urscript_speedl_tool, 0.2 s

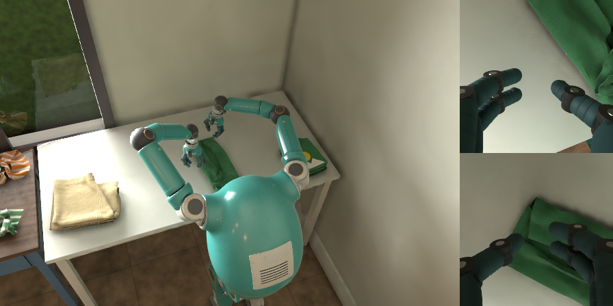R -40 1519 1453, -18 98 10, 82 21 -54, 26, tips 0 -22 145, 12 21 146, -12 22 146. L -125 1510 1217, 2 100 1, 97 -2 -25, 30, tips 0 24 145, 12 -23 147, -12 -23 147. Base. Camera 1608, 3 76 65, 100 -4 0

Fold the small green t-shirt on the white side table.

speedl(in_tool([0.005, 0.017, -0.003, -0.04, 0.05, 0.19]), a=5) # right
rq_move(195) # right
set_thumb([0.000, 0.000, 0.000]) # right
set_index([0.000, 0.000, 0.000]) # right
set_middle([0.000, 0.000, 0.000]) # right
speedl(in_tool([0.036, -0.058, -0.003, -0.01, 0.02, -0.72]), a=5) # left
rq_move(194) # left
set_thumb([0.000, 0.000, 0.000]) # left
set_index([0.000, 0.000, 0.000]) # left
set_middle([0.000, 0.000, 0.000]) # left
set_base([0.000, 0.000, 0.00])
